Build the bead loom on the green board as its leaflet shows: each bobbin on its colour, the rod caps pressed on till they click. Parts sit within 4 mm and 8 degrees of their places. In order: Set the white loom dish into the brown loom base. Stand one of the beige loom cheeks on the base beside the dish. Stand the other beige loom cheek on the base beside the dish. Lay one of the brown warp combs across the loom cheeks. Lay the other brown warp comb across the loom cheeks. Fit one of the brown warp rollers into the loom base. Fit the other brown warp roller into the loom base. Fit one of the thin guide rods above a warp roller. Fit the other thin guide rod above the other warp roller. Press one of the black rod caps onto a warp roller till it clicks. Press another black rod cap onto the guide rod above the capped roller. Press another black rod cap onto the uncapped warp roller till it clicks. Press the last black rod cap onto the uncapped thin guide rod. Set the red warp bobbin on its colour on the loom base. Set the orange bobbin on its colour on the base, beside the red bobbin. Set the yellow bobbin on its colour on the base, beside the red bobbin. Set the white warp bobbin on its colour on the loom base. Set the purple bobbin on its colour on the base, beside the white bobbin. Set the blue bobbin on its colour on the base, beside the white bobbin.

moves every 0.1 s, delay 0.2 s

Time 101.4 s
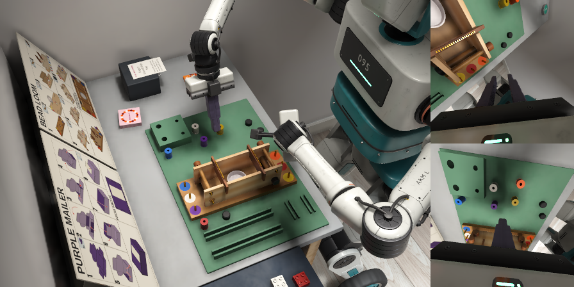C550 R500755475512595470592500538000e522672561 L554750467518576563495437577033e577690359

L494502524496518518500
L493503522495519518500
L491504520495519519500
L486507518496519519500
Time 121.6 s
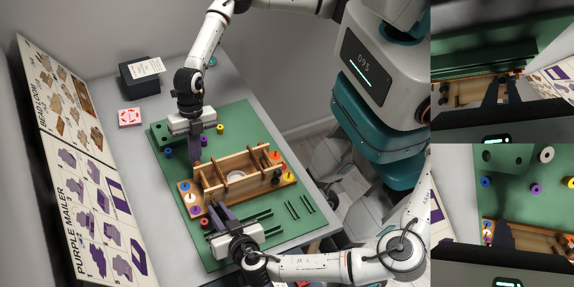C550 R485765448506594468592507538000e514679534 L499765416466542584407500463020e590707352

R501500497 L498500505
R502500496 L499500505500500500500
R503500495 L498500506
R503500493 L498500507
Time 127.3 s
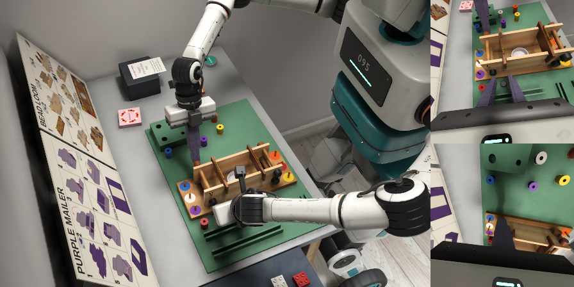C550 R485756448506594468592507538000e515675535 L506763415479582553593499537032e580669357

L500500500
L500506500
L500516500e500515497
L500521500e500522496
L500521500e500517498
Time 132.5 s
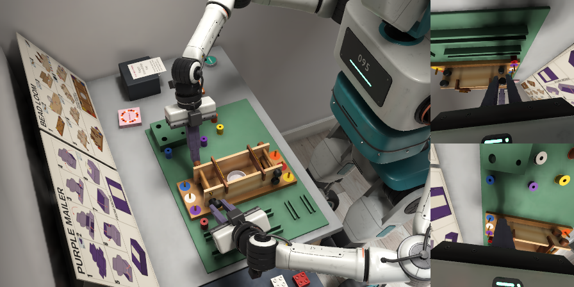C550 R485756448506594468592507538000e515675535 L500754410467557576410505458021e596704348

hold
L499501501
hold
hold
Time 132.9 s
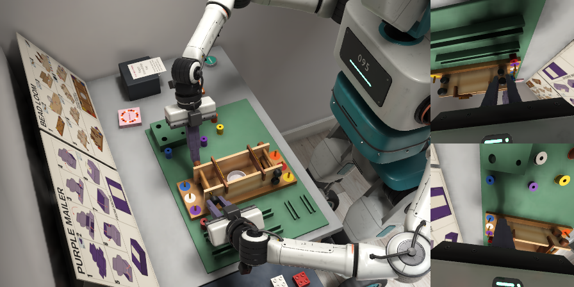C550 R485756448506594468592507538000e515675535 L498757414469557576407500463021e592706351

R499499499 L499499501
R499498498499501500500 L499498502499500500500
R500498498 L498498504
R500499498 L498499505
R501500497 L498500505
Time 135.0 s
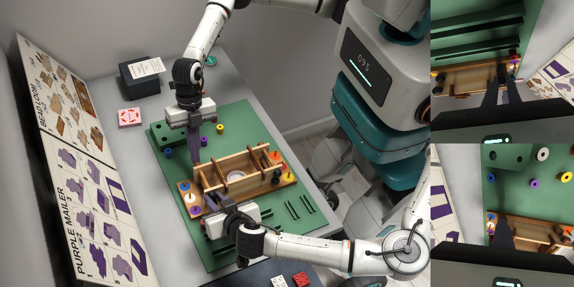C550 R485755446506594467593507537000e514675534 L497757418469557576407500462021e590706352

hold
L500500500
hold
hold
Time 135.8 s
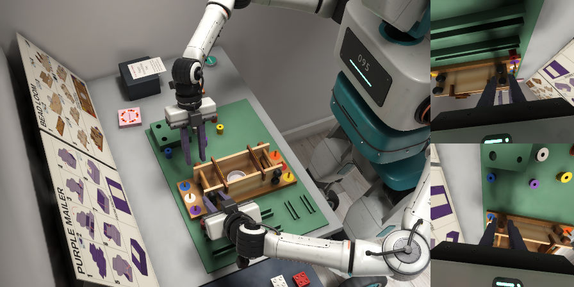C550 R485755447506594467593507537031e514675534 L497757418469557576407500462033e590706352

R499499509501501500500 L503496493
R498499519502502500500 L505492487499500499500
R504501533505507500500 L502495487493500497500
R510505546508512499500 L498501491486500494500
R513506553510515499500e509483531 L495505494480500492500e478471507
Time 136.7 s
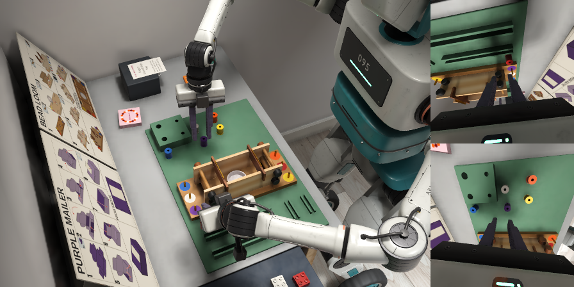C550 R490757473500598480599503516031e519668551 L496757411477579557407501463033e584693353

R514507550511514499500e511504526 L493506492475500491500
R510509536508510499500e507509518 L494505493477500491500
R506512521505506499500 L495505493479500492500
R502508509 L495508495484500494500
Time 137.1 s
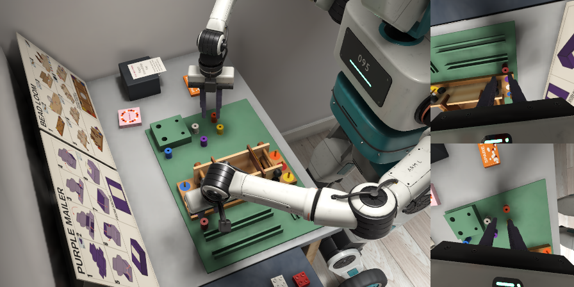C550 R496760496499600496600501493031e524667564 L493759408491596525407500462033e570683366

R501503503501501500500 L497510497491500497500
R500500500 L499508499496500499500
L500503499
hold
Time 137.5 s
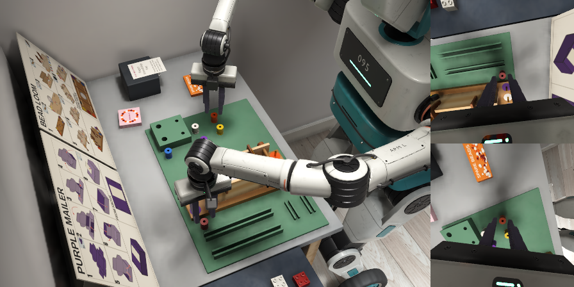C550 R498764502500600500599500487031e525669567 L491763406500600501407501462033e561682380

hold
R501509500 L500509500
R501519500500500499500 L501519500
R500521500 L501521500
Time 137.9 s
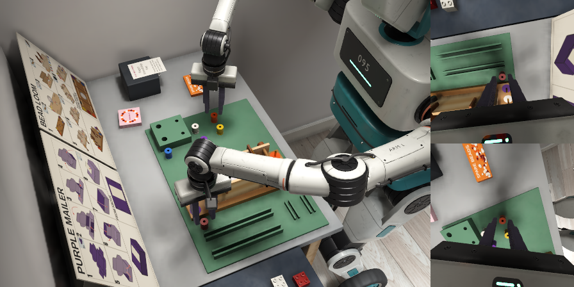C550 R498763502500600500599501487031e525669566 L491763405500600500407500462033e561682380

R500516499 L500517500
R500509500 L500509500500500500500
R500503500e500505502 L500503500
hold
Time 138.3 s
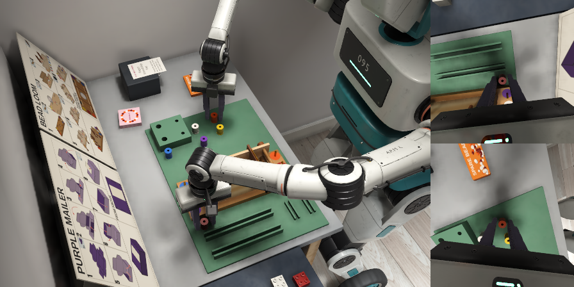C550 R498771502501600500599499487031e524672565 L492771405500600500407500462033e561686381

hold
L500500500500500500476
hold
hold
hold
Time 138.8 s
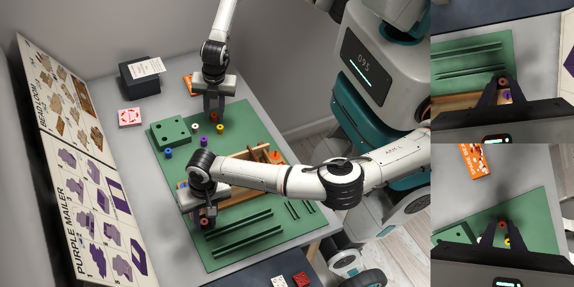C550 R498772502500600500599500487031e524673565 L492772405500600500407500462033e560687381

hold
hold
L500498500
L500489500
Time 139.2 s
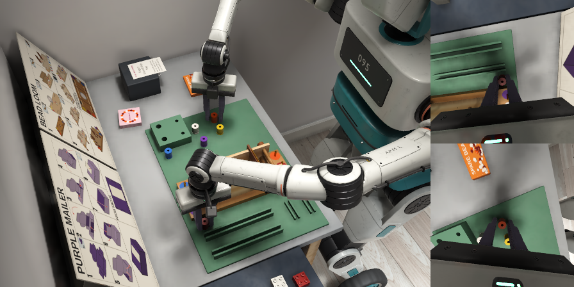C550 R498772502500600500599500487031e524673565 L492772405500600500407500462021e560687381

L500478500
L500462500
L501450501
L504444503
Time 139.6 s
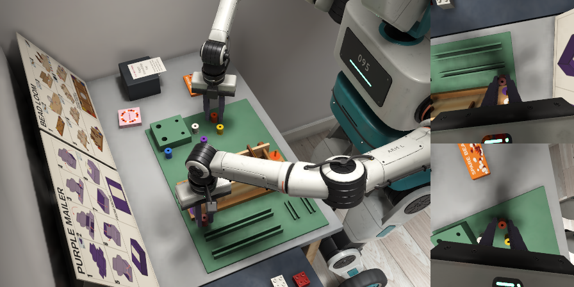C550 R498772502500600500599500487031e524673565 L492765405500600500407500462021e561684380

L510446508
L523458519
L536473530e513475488
L543487535
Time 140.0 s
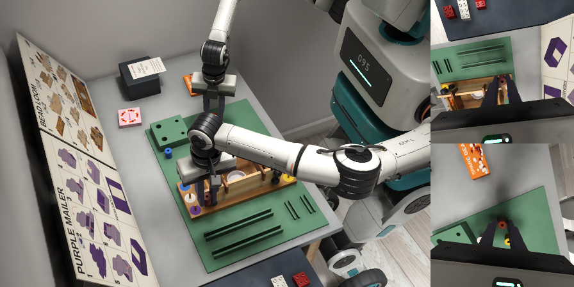C550 R498772502500600500599500487031e524673565 L495742408499600500407500462021e563672378

L546496538
L547500539
L547501539
L546503540
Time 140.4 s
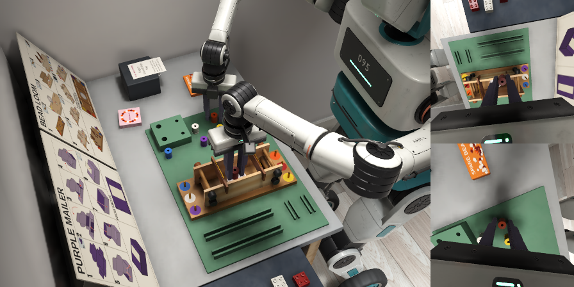C550 R498772502500600500599500487031e524673565 L514736424499600499407499462021e568663373

L546507539
L544516537e494496512
L539527534
L532539527
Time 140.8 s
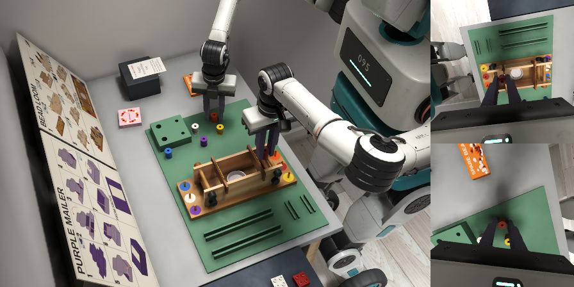C550 R498772502500600500599500487031e524673565 L534738440499600500407499462021e569660374

L524544520
L515538513
L507527507
L503514502
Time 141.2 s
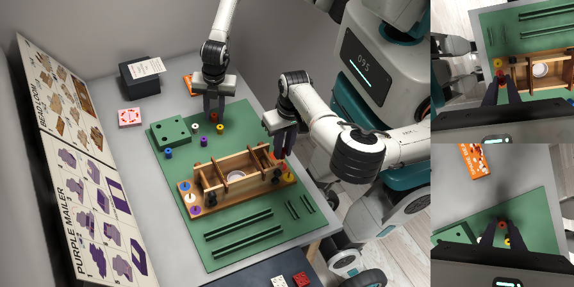C550 R498772502500600500599500487031e524673565 L546755451500600500407500462021e563664381

hold
L500500500
hold
hold
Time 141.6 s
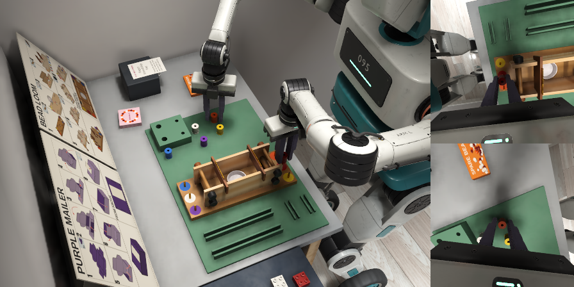C550 R498772502500600500599500487031e524673565 L547760452500600500407500462021e562668382

L500502500
L500504501
L499505501
L500505500
L500505500
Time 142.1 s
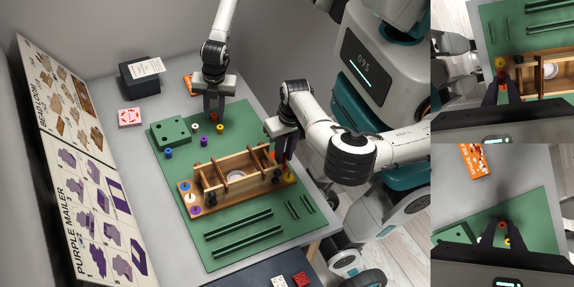C550 R498772502500600500599500487031e524673565 L547761452500600500407500462021e561669383

L500504500
L500504500
L500505500
L500505500
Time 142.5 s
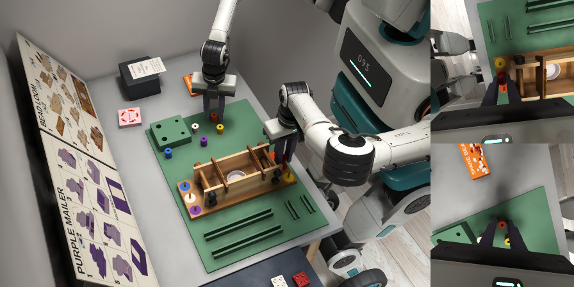C550 R498772502500600500599500487031e524673565 L547763452500600500407500462021e561670383

L500505500
L500505500
L500505500
L500505500
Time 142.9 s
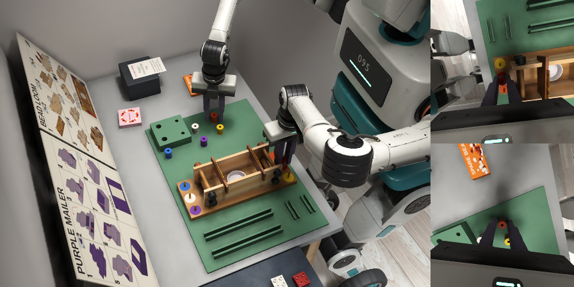C550 R498772502500600500599500487031e524673565 L547766452500600500407500462021e561671383

L499504500
L499502500
L500501500
hold
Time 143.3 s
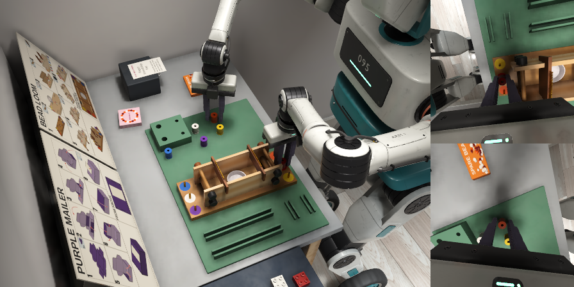C550 R498772502500600500599500487031e524673565 L547768452500600500407500462021e560672384

hold
R500500500500500500478 L500500500500500500510
hold
hold
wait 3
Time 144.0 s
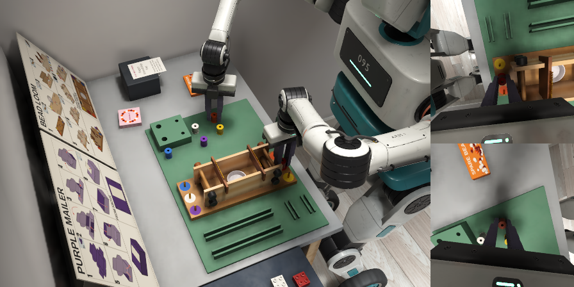C550 R498772502500600500599500487021e524673565 L547768452500600500407500462026e560672384

L500495500
L500487500
L500478500
L500470500e505481499
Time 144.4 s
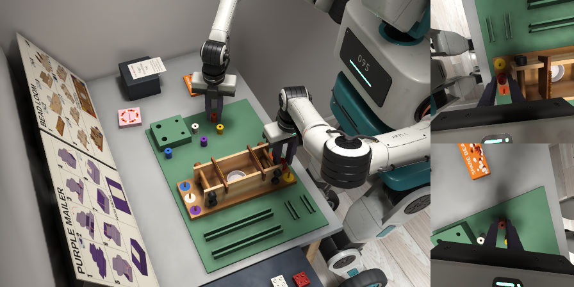C550 R498772502500600500599500487020e524673565 L547766452500600500407500462031e560672384

R500496500 L500462495499500501500
R500488500 L501455485499500502500
R501478499500498500500 L502460470499500503500
R504471496500494500500 L503475454498500503500
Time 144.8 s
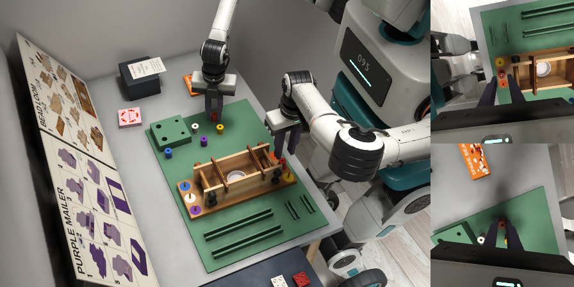C550 R498771502500600500599500487020e524673565 L547751451499600499407498462031e563664382

R508466493500488500500 L503489444498500502500
R513460489500482500500 L503496440499500502500e542500455
R518460484501478500500 L504498440499500502500e545504458
R523466479501476500500 L505498441498500502500e547509462
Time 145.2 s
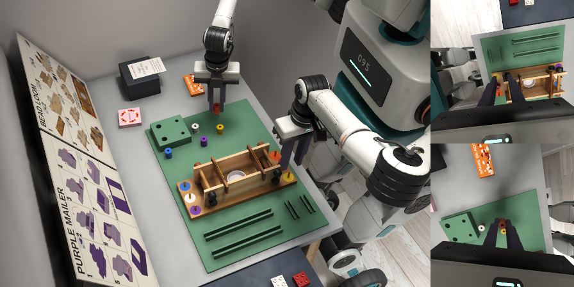C550 R501757500500600500600500500020e526669567 L548742430494600498408494462031e576658365

R529477475501475499500 L504499440498500502500e549512467
R534487471500475499500 L503499440498500502500e551513471
R538494467500475499500 L503498440498500502500e550514477
R540499465500476500500 L504498441498500502500e549515482
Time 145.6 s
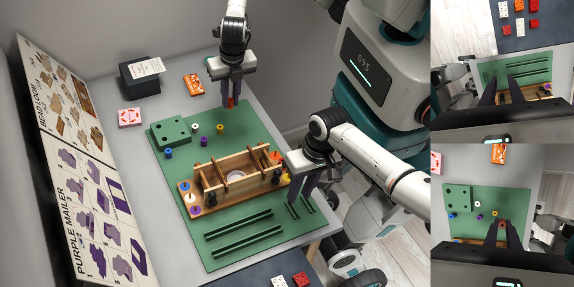C550 R512744490500600501593500536020e525662563 L550741404490599497408490462031e598662348

R541501465500476500500 L503499448498500502500
R541501465499475499500e492493460 L503499460
R538503466499475499500 L501499475
R534508470499476499500 L500499489
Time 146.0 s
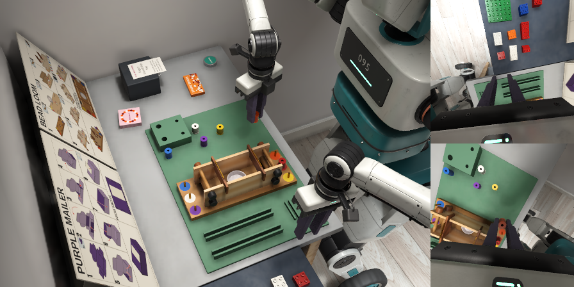C550 R530743475499600501573500568020e521658549 L552740380487599496408486463031e619669339

R526519478499477499500 L500500498499499500500
R515531487500478500500
R507534494500482500500
R502528498499489500500
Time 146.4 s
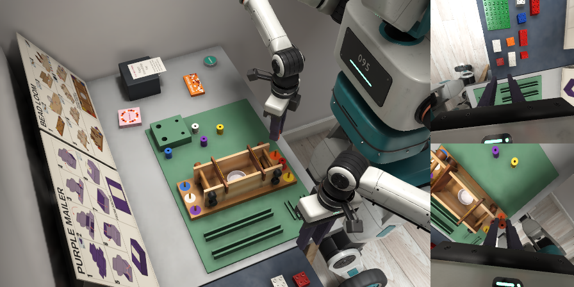C550 R543749463500600501544500590020e518659531 L552740376487599495408486462031e624670338

R500518500499495500500
R500508501
hold
hold
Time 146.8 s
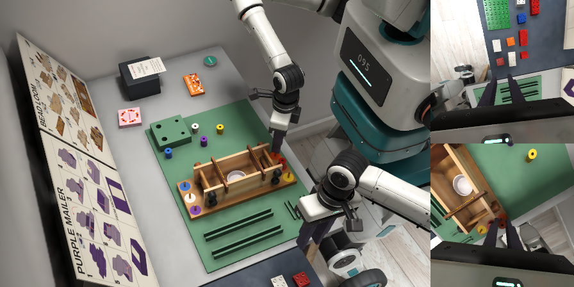C550 R544760462499600500530500595020e516666527 L552740376487599494408486462031e624670338

R499500500
R499502500e501498498
R498504499
R499504499
R500504500
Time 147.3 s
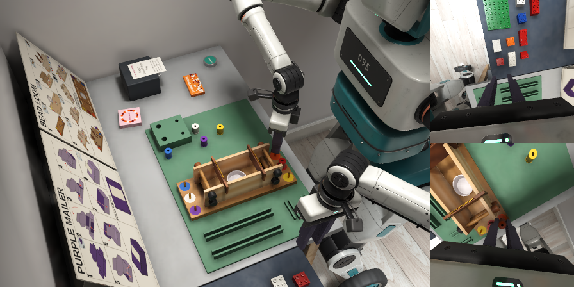C550 R544761462499600500530500595020e516666526 L552740376487599494408486462031e624670338

R500505500500501500500
R500505500
R500505500
R500505500
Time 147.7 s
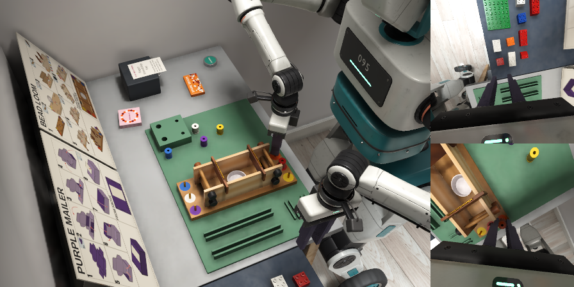C550 R543762462499600500531500595020e516667526 L552740376487599494408486462031e624670338

R500505500
R500505500
R500505500
R499505500
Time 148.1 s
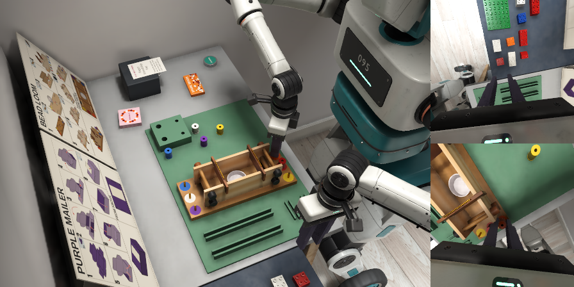C550 R543765462499600500531500595020e516668525 L552740376487599494408486462031e624670338

R499505500
R500504500
R500503500
hold
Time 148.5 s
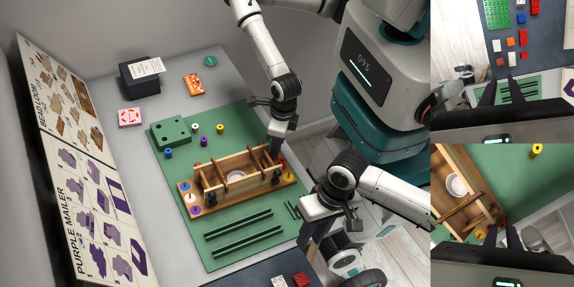C550 R543767462500600500531500595020e515669525 L552740376487599494408486462031e624670338

hold
R500500500
hold
hold
hold
R500500500500500500511
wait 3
R500497500
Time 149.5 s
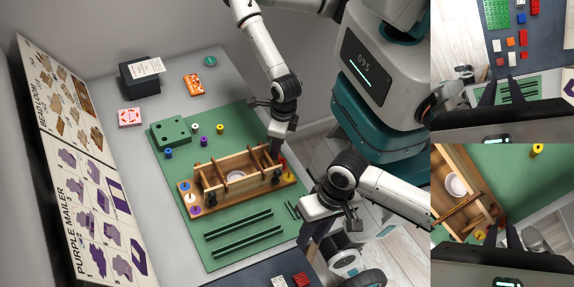C550 R543767462499600500531500595028e515670525 L552740376487599494408486462031e624670338

R500489500
R500480500500499500500
R500473500500498500500
R497466502500495500500
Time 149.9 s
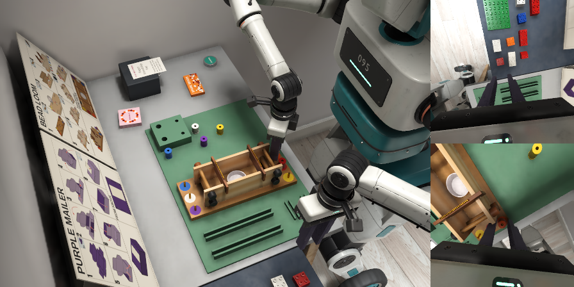C550 R543765462500600500531500595031e515669525 L552740376487599494408486462031e624670338

R490458507500491500500
R479459514500488500500
R465473523501486499500
R455488529501487499500e506502542
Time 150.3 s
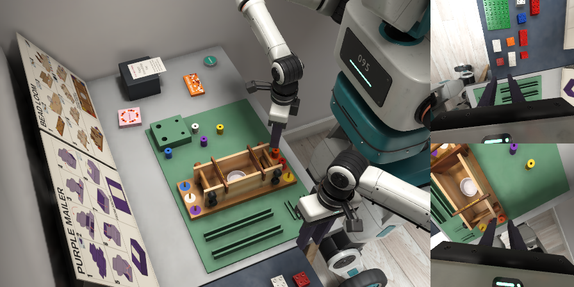C550 R541750463499600500523500597031e517661531 L552740376487599495408486462031e624670339

R451497532500488500500
R451504532500488500500
R453514531501487500500
R458525528501487501500
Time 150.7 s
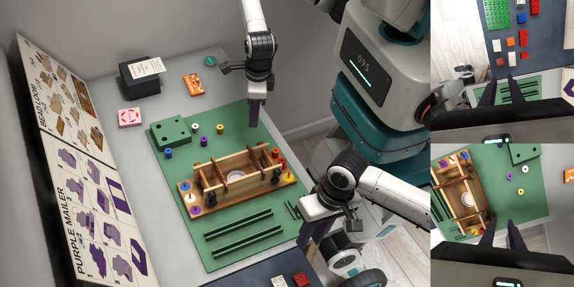C550 R523743475500600499504501600031e520662549 L552740376487599495408486462031e624671338

R469537521501488501500
R480542514500490501500e498517503
R489535507500493501500
R495523503
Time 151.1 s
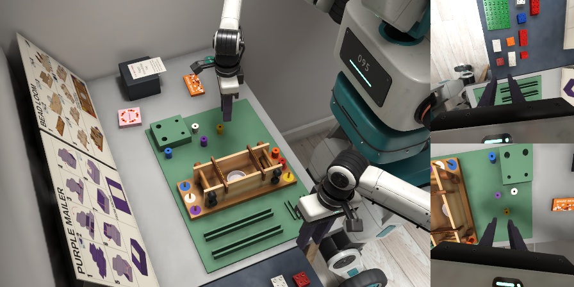C550 R506753487501600500485500599031e521670559 L552740376487599494408486462031e624671338

R498511501
hold
hold
R500508499
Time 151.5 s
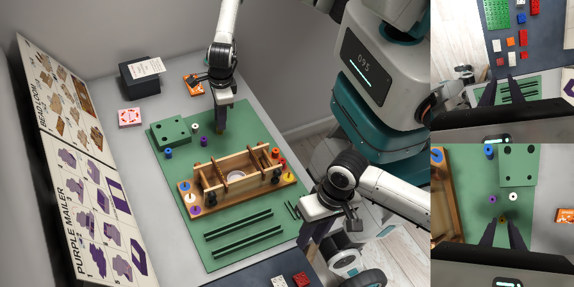C550 R503764489500600500479500598031e520674559 L552740376487599494408486462031e624670338

R500517499
R500519499
R500515500
R500509500
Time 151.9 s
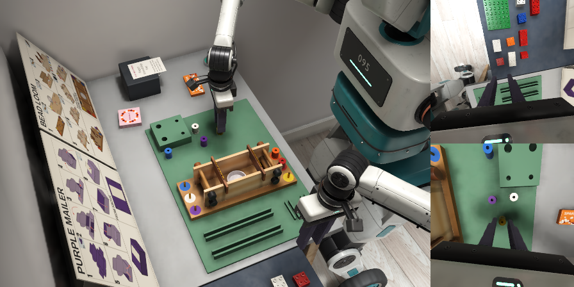C550 R503768489500600500479500598031e520676558 L552740376487599494408486462031e624670339

R500503500
hold
hold
R500500500500500500478
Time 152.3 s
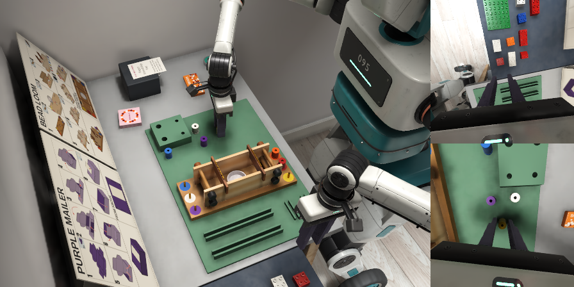C550 R503772489500600500479500598031e519678557 L552740376487599494408486462031e624670338

hold
hold
hold
hold
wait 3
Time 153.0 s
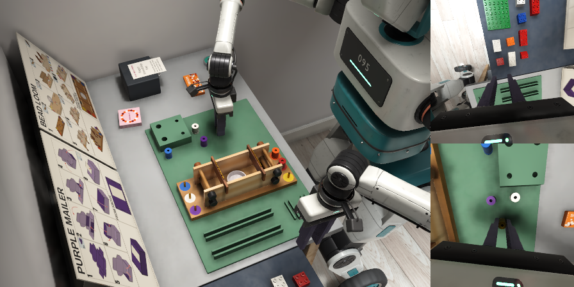C550 R503772489500600500479500598020e519678557 L552740376487599494408486462031e624670338

R500495500
R500487500
R502478499500498500500
R504471496500495500500
R510464491501492500500
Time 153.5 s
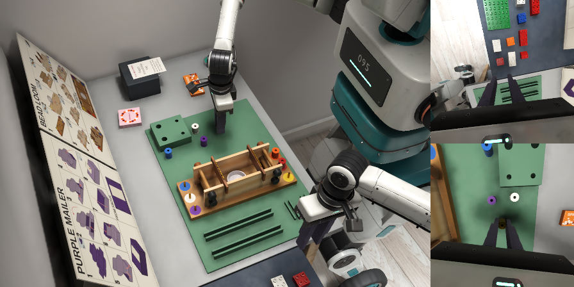C550 R503768489500600500478500598020e520677558 L552740376487599494408486462031e624670338

R516456484501487500500e501476493
R524458477500483500500
R532467470500481499500
R538480465501481499500
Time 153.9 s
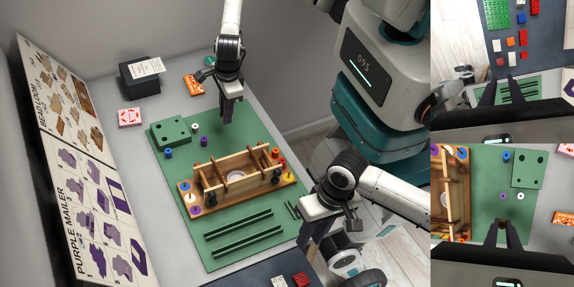C550 R508751483499600500463500593020e521670557 L552740376487599494408486462031e624671338

R541490462500482500500
R542497460500483500500e494491457
R542500460500484499500
R542504460499483499500
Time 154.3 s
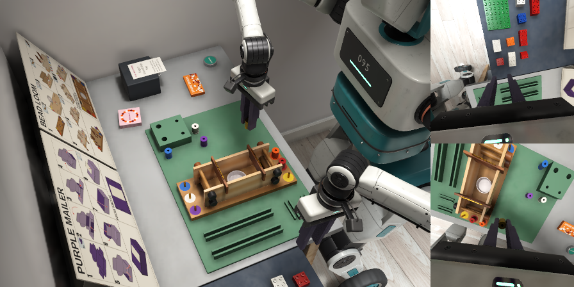C550 R525743468499600501439499579020e518664544 L552740376487599494408486462031e624671339

R541510461499483499500
R537519465499483499500
R531530471499483500500
R522534479499487500500e504516466
